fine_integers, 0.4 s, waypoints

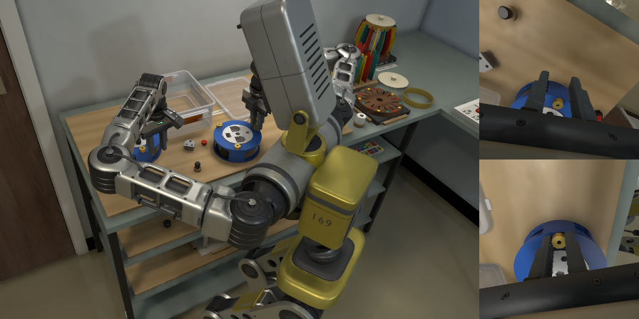R 296 -280 905, 0 0 -100, -96 29 0, 18. L 454 28 934, 0 0 -100, 25 97 0, 30. Base. Camera -172 693 1705, 35 -66 -66, -85 -52 7
29636,-28050,90525,18710,-25198,-21,1757,45388,2757,93354,3967,31158,-3,2956,0,0,0

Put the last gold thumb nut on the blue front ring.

29665,-28061,90455,18654,-25241,-20,3257,45396,2748,93342,3970,31159,0,2956,0,3,1
